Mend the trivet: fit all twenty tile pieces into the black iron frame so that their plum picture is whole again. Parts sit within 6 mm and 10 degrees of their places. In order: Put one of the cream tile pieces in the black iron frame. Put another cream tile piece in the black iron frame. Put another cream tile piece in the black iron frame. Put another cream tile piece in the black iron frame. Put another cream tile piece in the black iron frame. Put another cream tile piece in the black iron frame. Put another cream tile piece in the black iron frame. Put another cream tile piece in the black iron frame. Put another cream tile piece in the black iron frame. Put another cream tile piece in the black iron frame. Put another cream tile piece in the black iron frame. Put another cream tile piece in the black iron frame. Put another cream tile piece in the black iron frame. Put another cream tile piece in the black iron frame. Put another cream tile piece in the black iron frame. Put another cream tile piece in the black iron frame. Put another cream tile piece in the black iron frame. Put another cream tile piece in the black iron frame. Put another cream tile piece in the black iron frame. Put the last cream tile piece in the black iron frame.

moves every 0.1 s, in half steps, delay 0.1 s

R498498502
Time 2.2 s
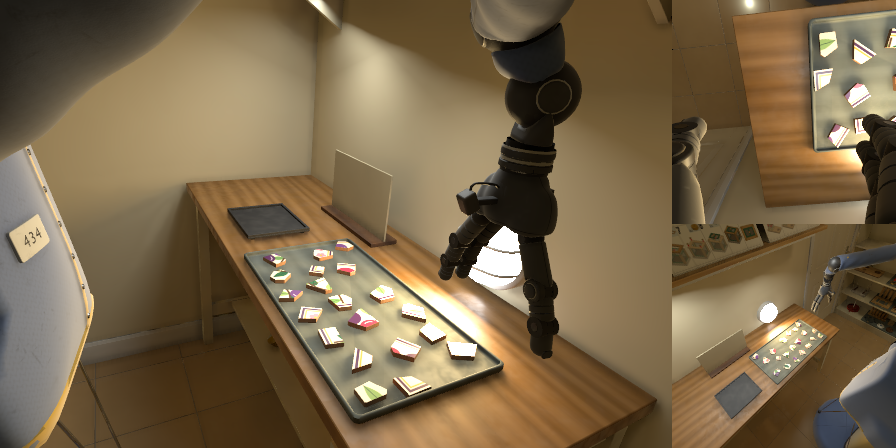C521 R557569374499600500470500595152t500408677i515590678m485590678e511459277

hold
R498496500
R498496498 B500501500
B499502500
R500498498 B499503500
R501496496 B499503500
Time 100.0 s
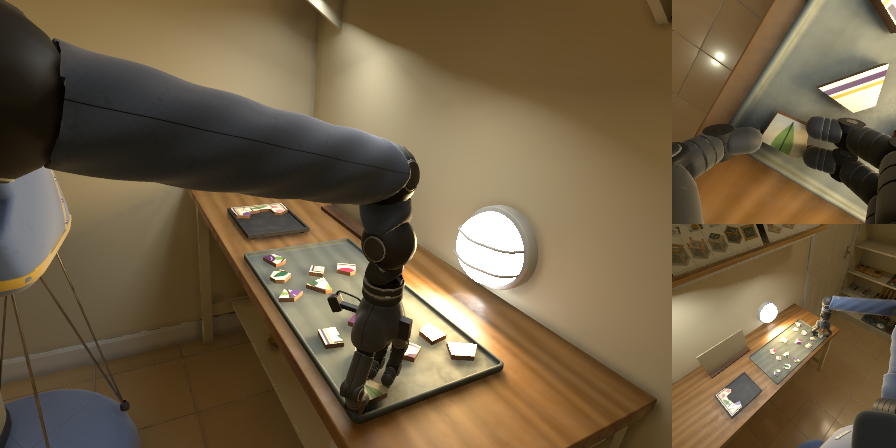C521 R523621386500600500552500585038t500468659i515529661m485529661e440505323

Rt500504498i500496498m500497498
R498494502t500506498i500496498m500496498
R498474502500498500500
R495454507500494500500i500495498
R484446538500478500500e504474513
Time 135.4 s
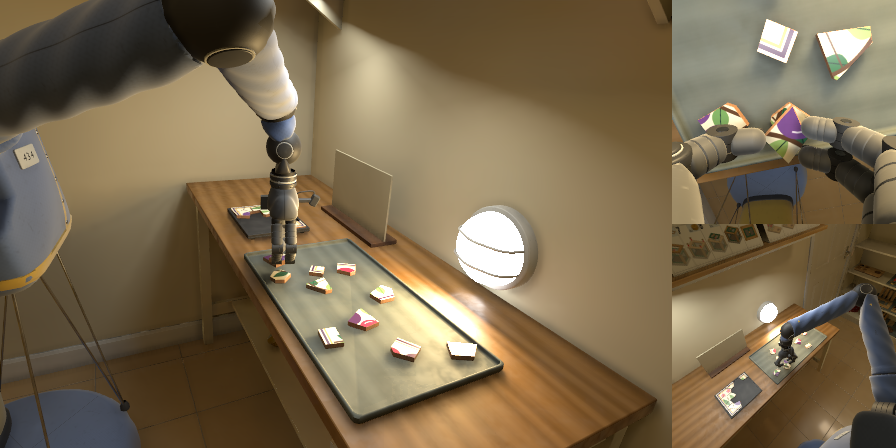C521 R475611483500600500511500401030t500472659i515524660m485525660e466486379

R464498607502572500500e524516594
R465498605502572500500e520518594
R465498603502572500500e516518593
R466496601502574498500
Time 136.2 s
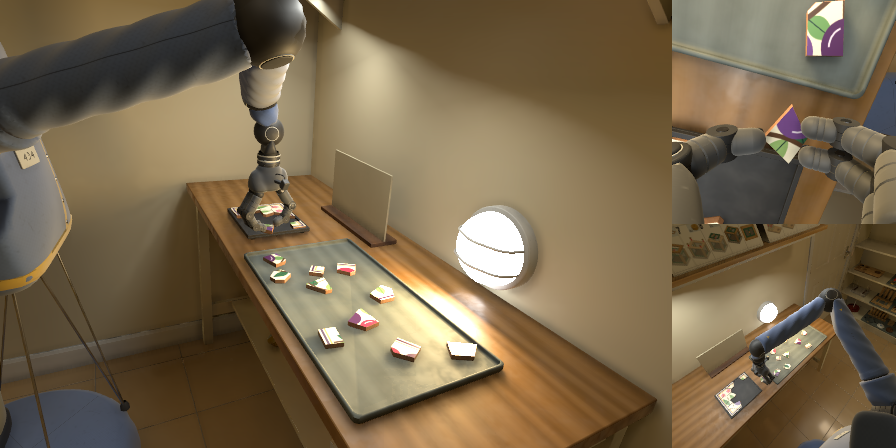C521 R460611528500600499417499444030t500472659i515524660m485525660e472488424

R464498607502572498500e495522599
R464498611502572498500e478498610
R461496617502572498500e471498615
R461498617500566500500e474516609
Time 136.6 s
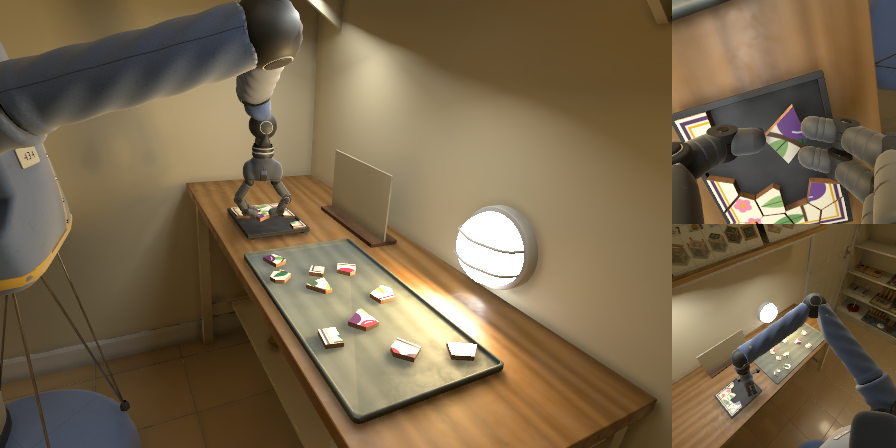C521 R453611551500600500400500494030t500472659i515524660m485525660e469489447

R464502607502556500500e476526599
R473508586502544498500e470504582
R479514557502528498500e474496558
R488514530502514498500e488504530
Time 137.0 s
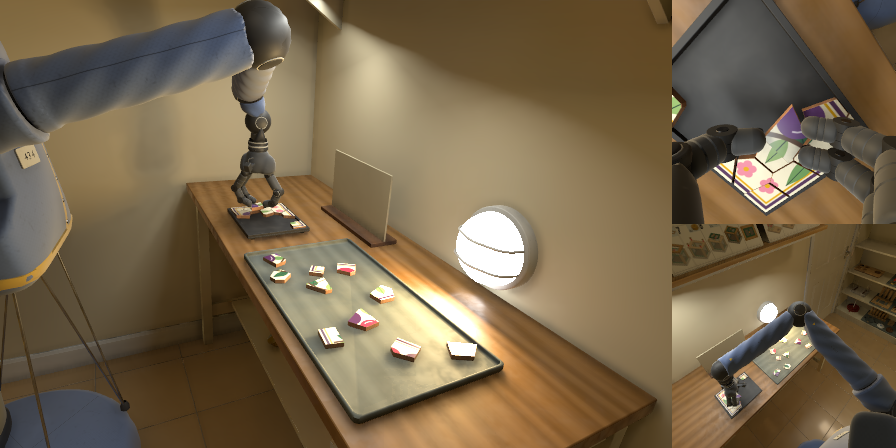C521 R446612572500600499405500533030t500472659i515524660m485525660e463490469

hold
hold
hold
hold
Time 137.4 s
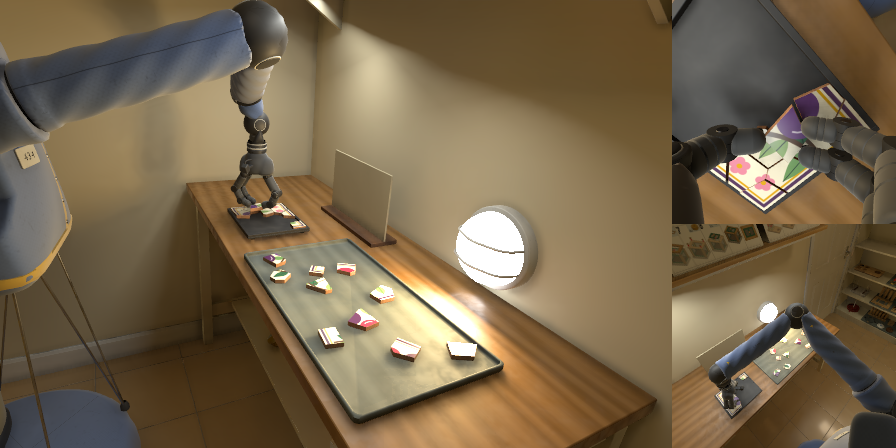C521 R446614574500600500407500536030t500472659i515524660m485525660e461490473

R496504497
R499508496
R499508496
R498506498
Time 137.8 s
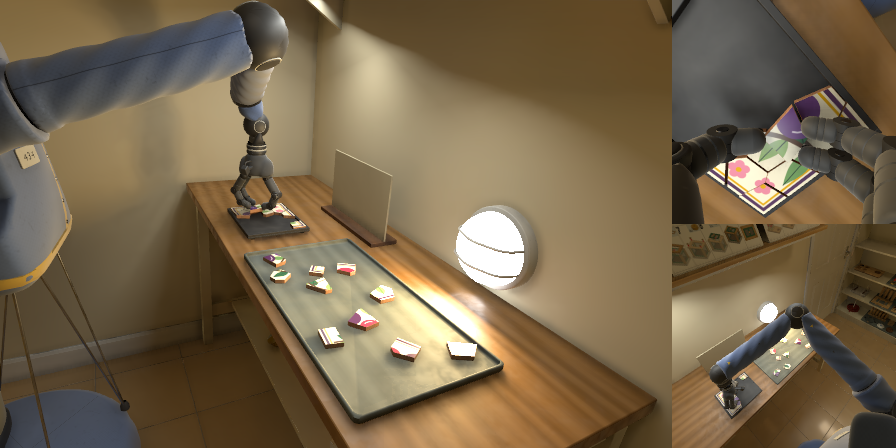C521 R446615574500600500407500536030t500472659i515524660m485525660e461491472

R498508500
R498510500
R498512502
R498510502
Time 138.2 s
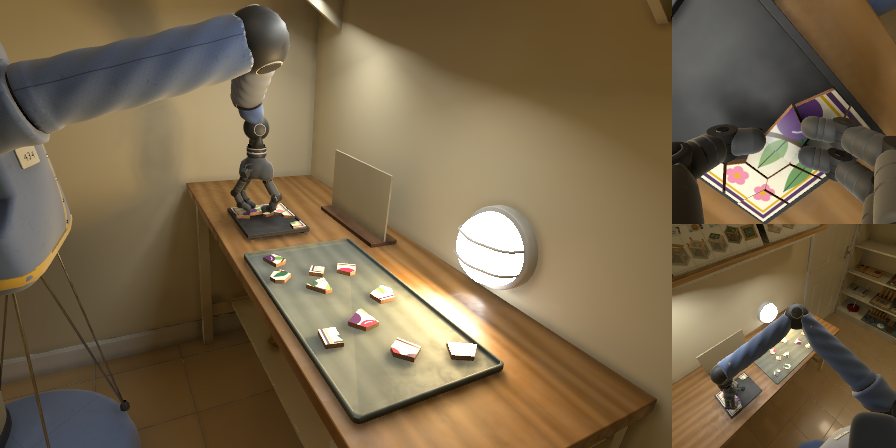C521 R446618573500600500407500536030t500472659i515524660m485525660e462493472

R497506504500502500500
R497500505
hold
R498498502
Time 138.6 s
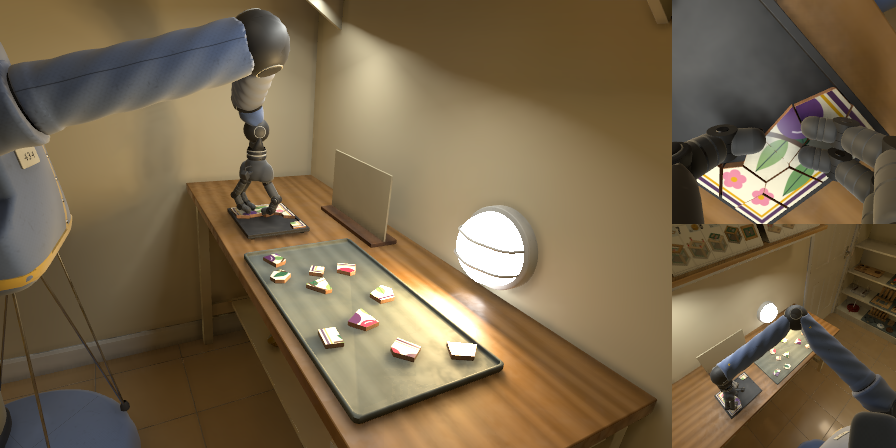C521 R445619574500600500407500537030t500472659i515524660m485525660e462494473

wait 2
Rt500504499m500496499
R498496502t500501500i500499500m500499500
Rt500499500i500501500m500501500
R498492500t500498500i500503500m500503500
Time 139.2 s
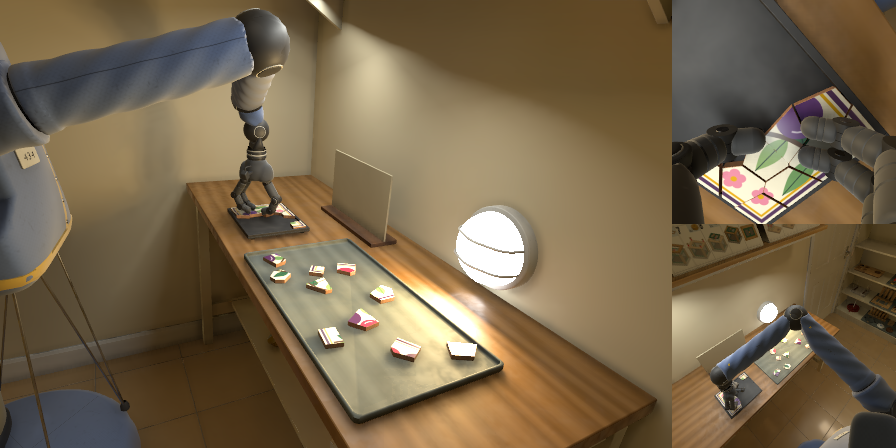C521 R445619574500600500407500537030t500472659i515524660m485525661e462494473

R498474500t500497500i500504500m500504500
R504456493500504500500t500499500
R522454460500516500500
R543464425500528500500e526484422
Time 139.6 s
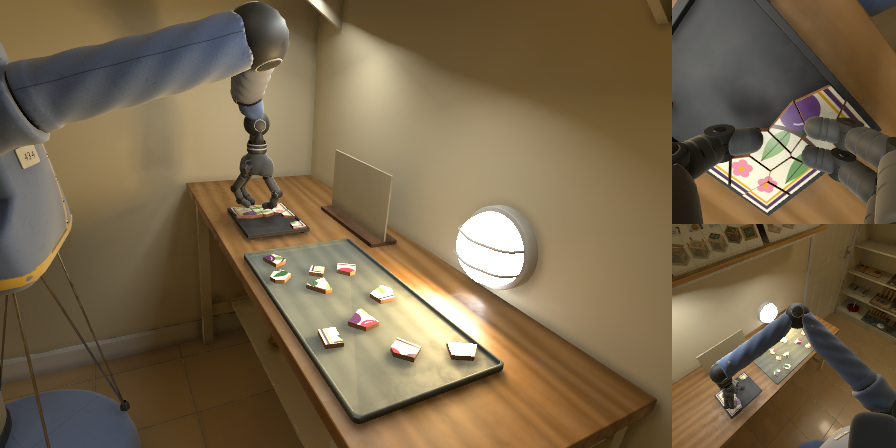C521 R447612571500600500409500541036t500470659i515528660m485528661e463490468

R559480400500538502500e534492399
R565492387500546502500e536504389
R568498383498552500500
R565498387498554500500e526510389
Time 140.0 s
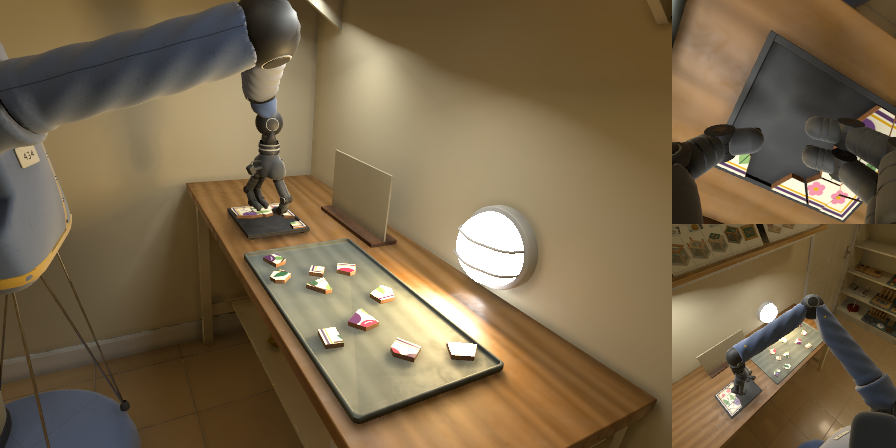C521 R462610547500600501427500568036t500470659i515528660m485529661e470490444

R565496389500556500500e509482394
R565496387500556500500e505482395
R565496387498556502500e507500393
R568500385498556502500e507514391
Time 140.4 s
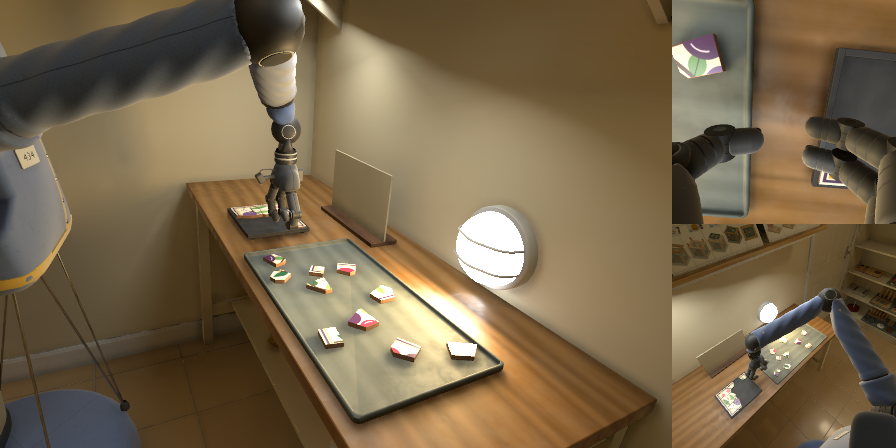C521 R474609526500600501456499590036t500470659i515528660m485529661e472487426

R570500385498554500500e503518391
R567498387498552500500e499518394
R562502394498546500500e496520405
R556510403498538500500e496524418
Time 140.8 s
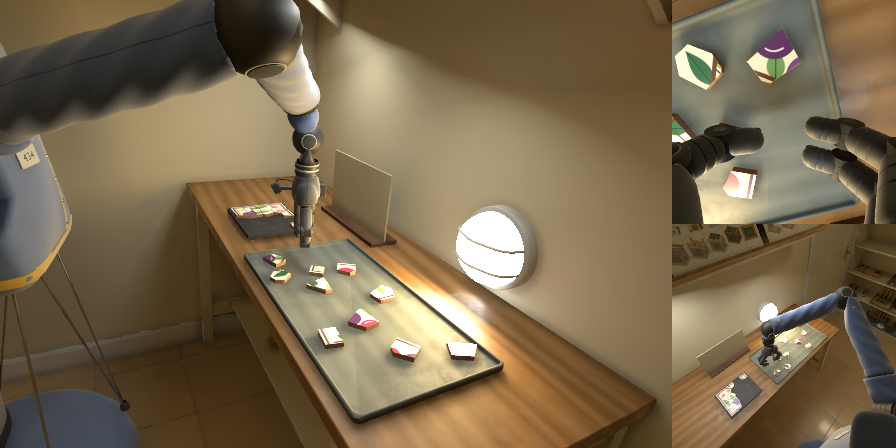C521 R489610501500600501495499600036t500470659i515528660m485529661e472490402

R540522431498526500500e499524445
R523528458498514498500e502522472
R507518483498506498500
R501504496
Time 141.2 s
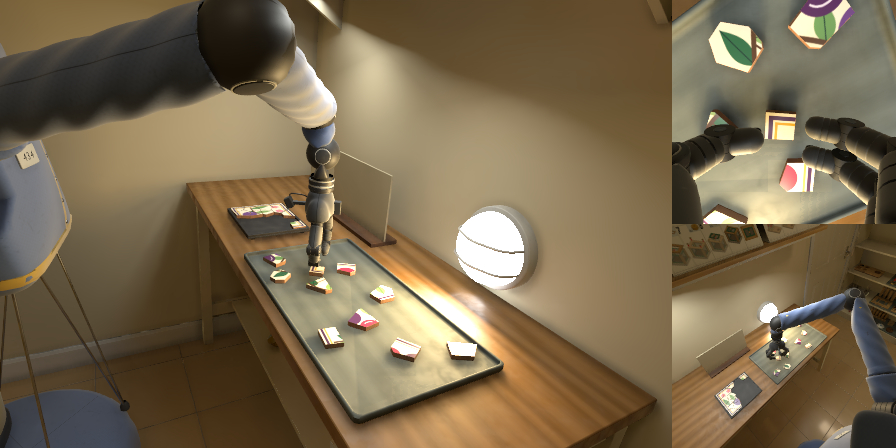C521 R497615488500600500512500599036t500470659i515528660m485529661e472494389

hold
hold
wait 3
R497496504
hold
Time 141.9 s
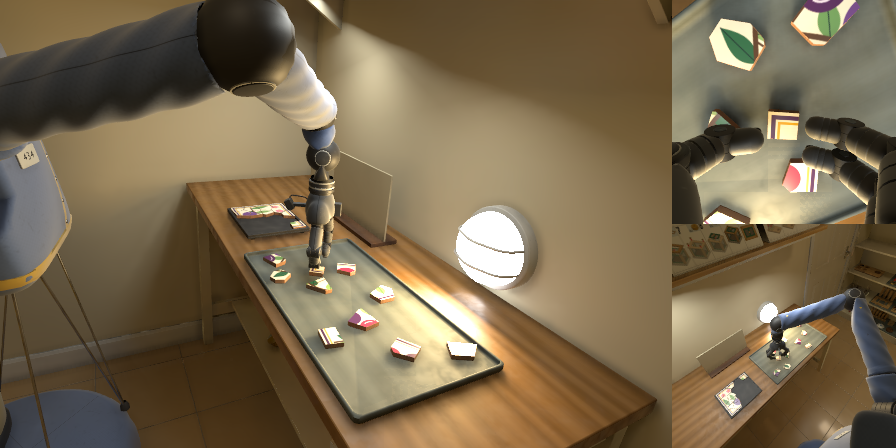C521 R497615488500600500512500599036t500470659i515528660m485529661e472495388

hold
hold
R498510500
R498524498
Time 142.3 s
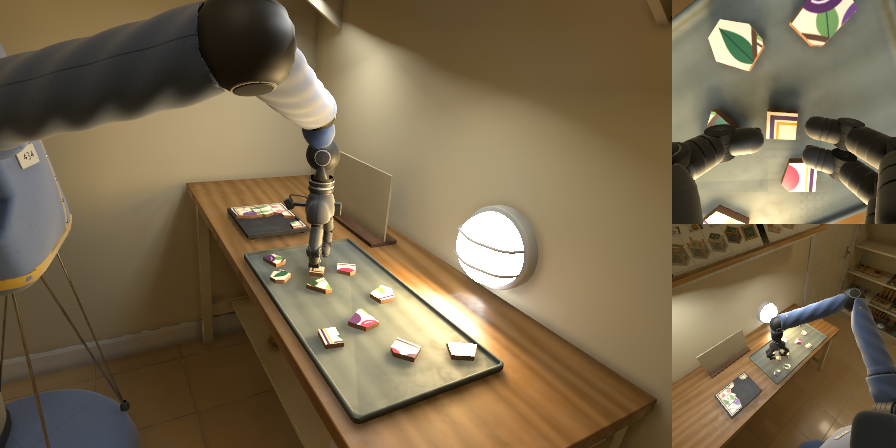C521 R497616488500600500512500599036t500470659i515528660m485529661e472495389

R498528498
R498522500
R498514502
R498508502
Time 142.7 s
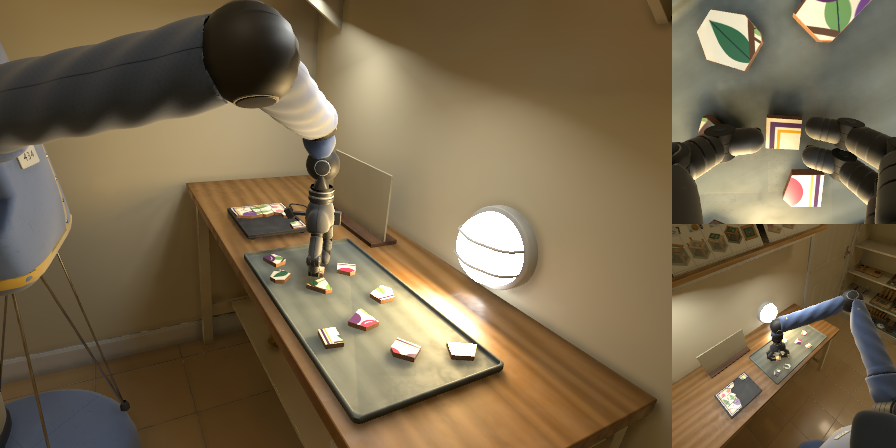C521 R497621488500600500512500599036t500470659i515528660m485529661e473498389

hold
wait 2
Rt500507500i500494500m500494500
hold
hold
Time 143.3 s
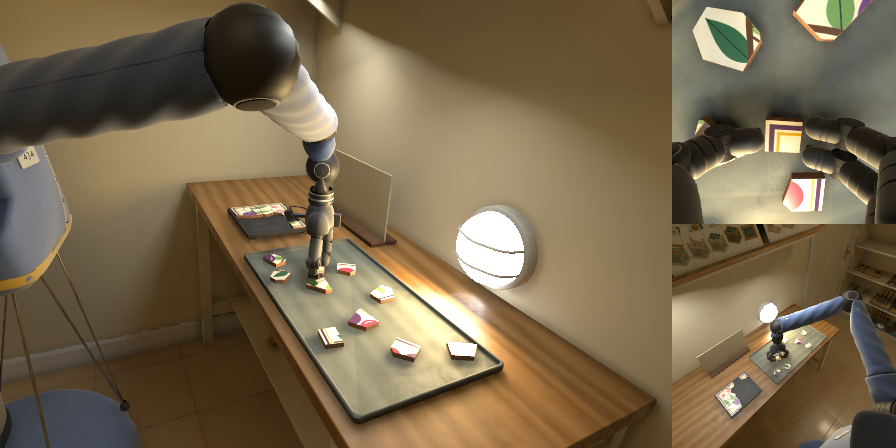C521 R497622488500600500512500599033t500471659i515527660m485528661e473499389

Rt500498499i500499499m500499499
Rt500500498i500498499m500498499
Rt500503497i500497498m500497498
Rt500503499i500498499
Rt500504499i500497499m500496499
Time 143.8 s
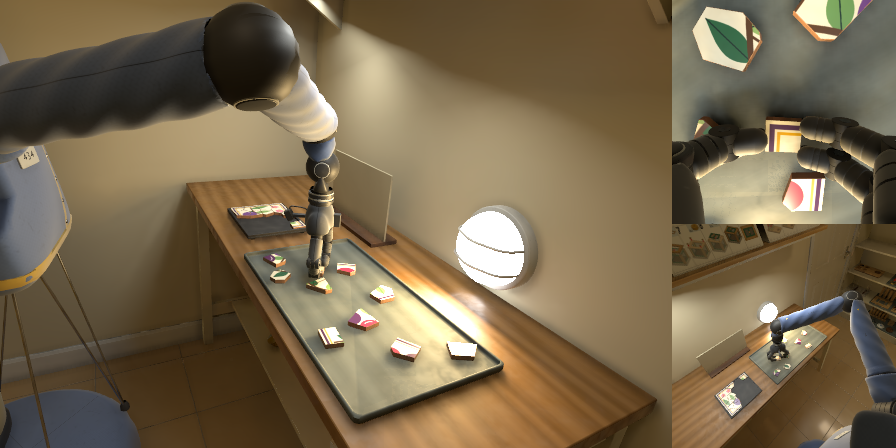C521 R497622488500600500512500599027t500474658i515523660m485524660e473499389

R498486502i500496499
R498470502t500505498
R487454512500498500500i500495498m500495498e493474505
R469446533500490500500
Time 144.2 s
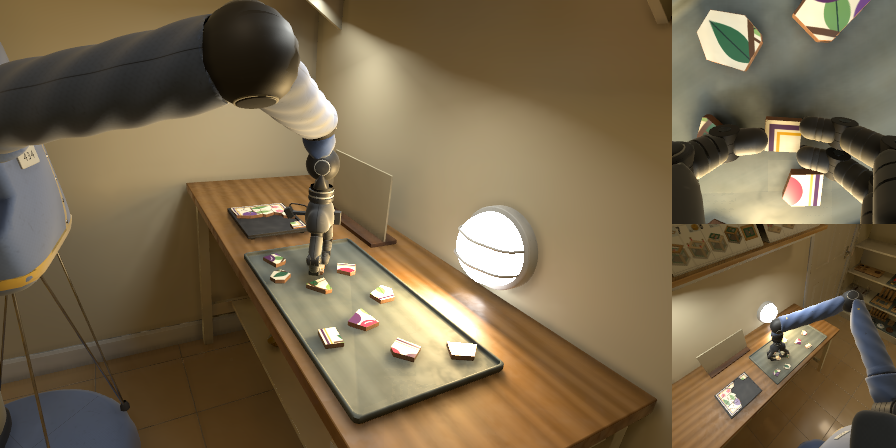C521 R497618488500600500512500599027t500474659i515523660m485523660e472496389

R448454559500482500500
R430474578500476500500e506486562
R422490586498472502500e507486577
R419496590500470502500e506490585
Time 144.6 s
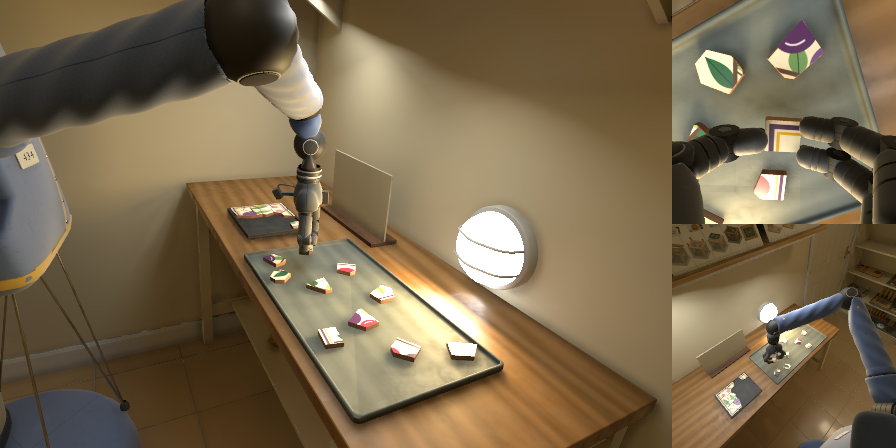C521 R485611501500600500498500600027t500473659i515523660m485523660e472490401

R417498592500470500500e505496587
R417496590500468500500e503496586
R417496590500468500500e499494589
R417498590502470500500e496500591
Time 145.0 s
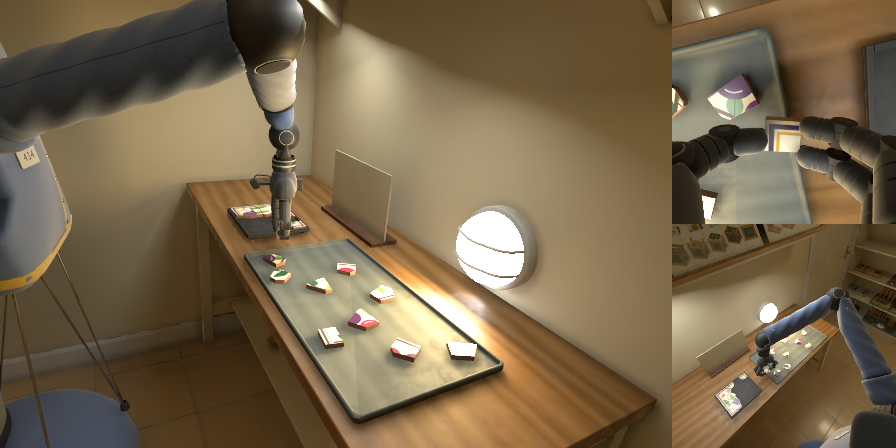C521 R468611520500600499475501597027t500473659i515523660m485523660e472488421

R422500586502472502500e495504585
R432502576502478502500e492504580
R446508559500484500500
R464512540500490500500
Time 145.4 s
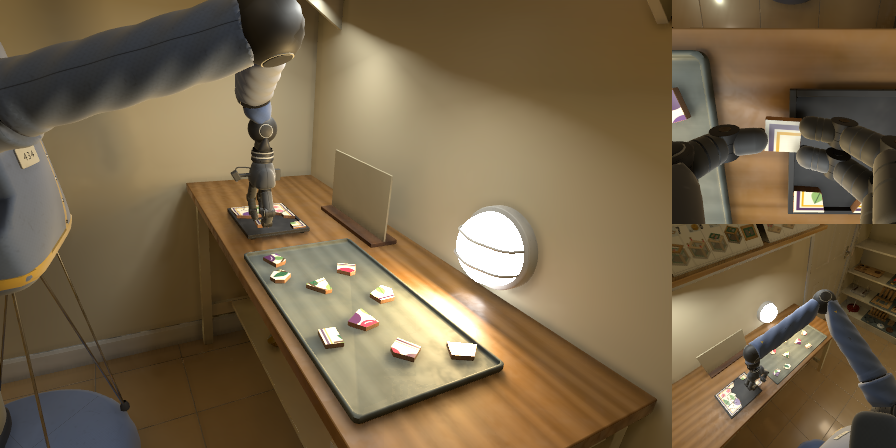C521 R453611537500600500457500590027t500474659i515523660m485523660e470488439

R479512522
R490506508
R496498501502500500500
R498496502
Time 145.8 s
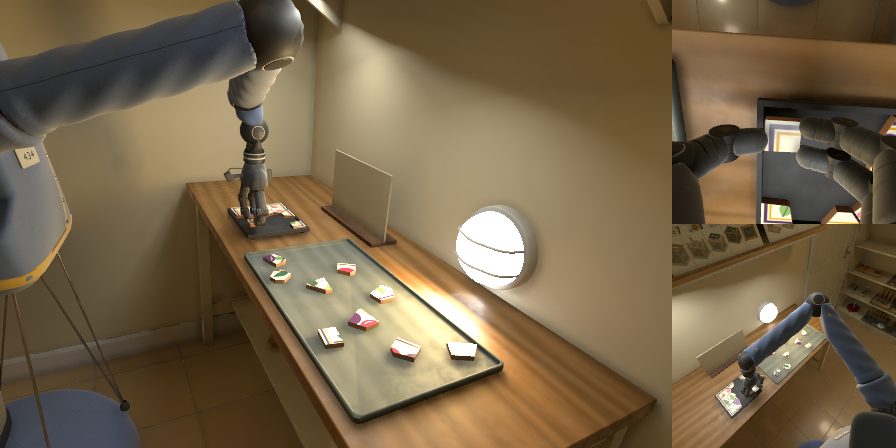C521 R449614541500600499454500589027t500473659i515523660m485523660e470489442

hold
R500504502
R500512498
R498516498
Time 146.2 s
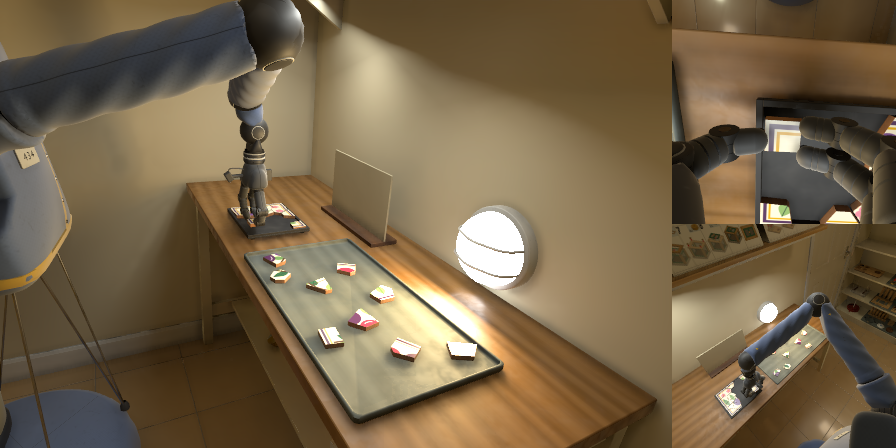C521 R449614541500600500454500589027t500473659i515523660m485523660e471490442

R498514500
R498512502
R498510500
R496510497
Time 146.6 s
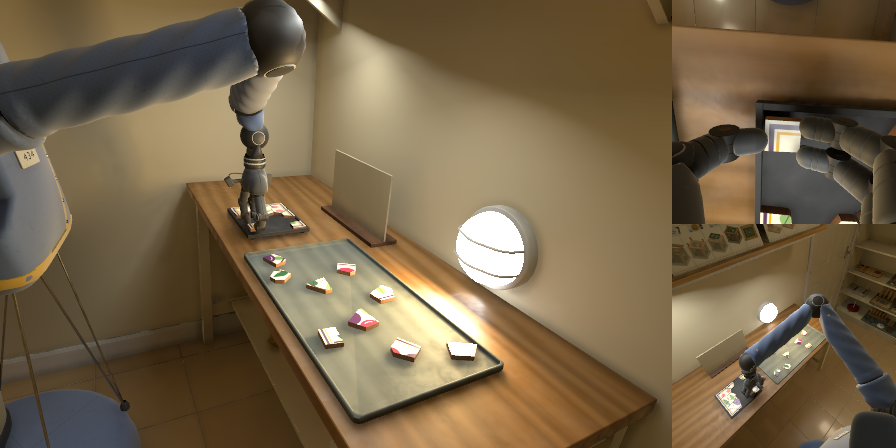C521 R449617541500600500454500589027t500473659i515523660m485523660e471492442

R497508495
R496506497
hold
hold
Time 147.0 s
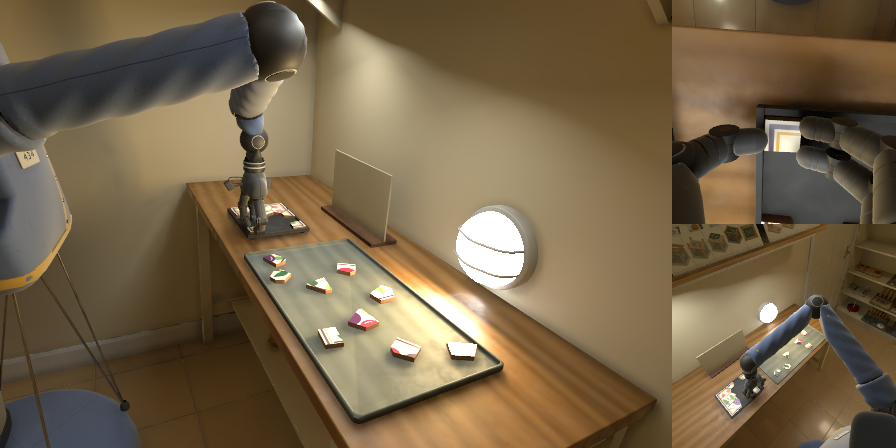C521 R449620540500600500454500589027t500473659i515523660m485523660e472494442

R498496500
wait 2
Rt500505498i500497499m500497499
R498496502t500502500i500499500m500499500
Rt500499500i500501500m500501500
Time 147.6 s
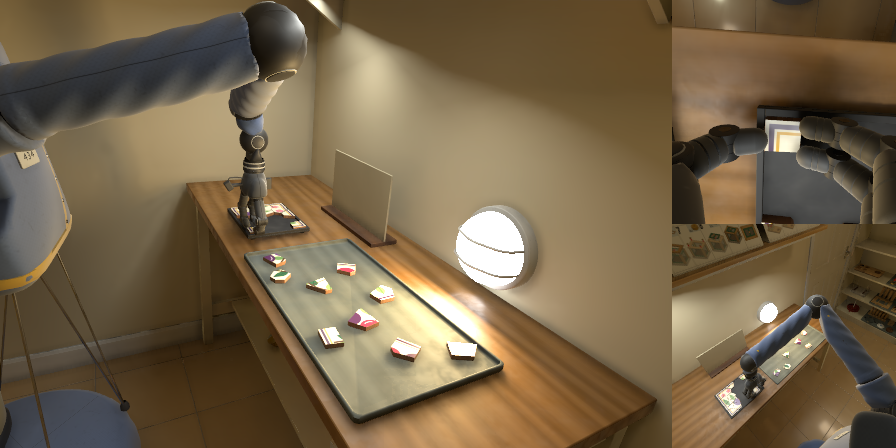C521 R449620540500600500454500589027t500474659i515523660m485523660e472494442

R498492502t500497500i500502500m500502500
R498476502t500496500i500504500m500504500
R501460494500504500500i500505500m500505500e492474488
R513454466500514500500
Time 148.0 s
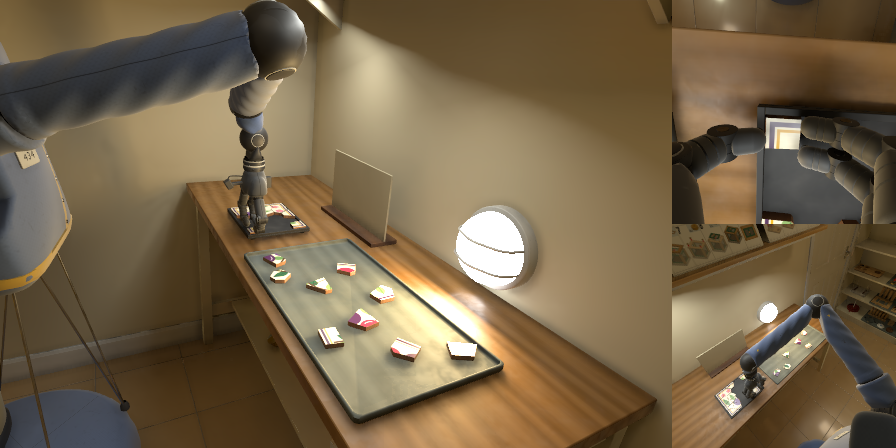C521 R449618540500600500454500589031t500471659i515525660m485525660e472492441

R529458434500524500500
R543472409500532500500
R550488394500538500500e508502387
R553496388498542500500e505506385
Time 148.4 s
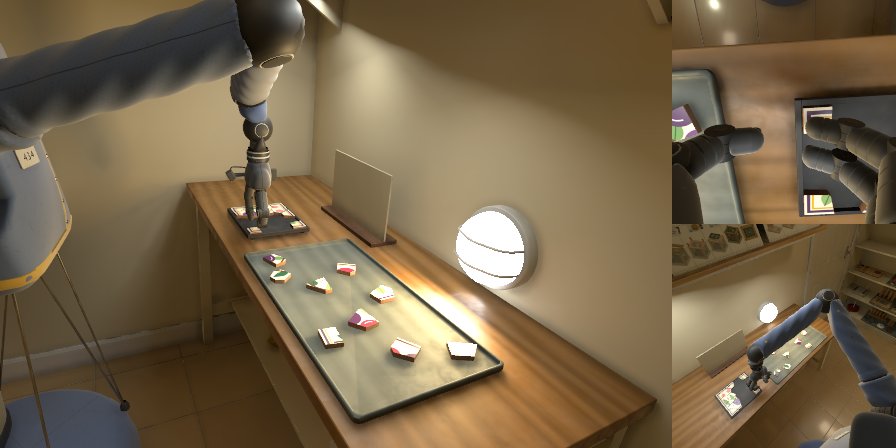C521 R457610524500600501473499596036t500470659i515529660m485529660e472488419

R551498388498546500500e501512384
R550500390498548500500e494512385
R553498388498550500500e481484392
R551496386498550502500e474480395
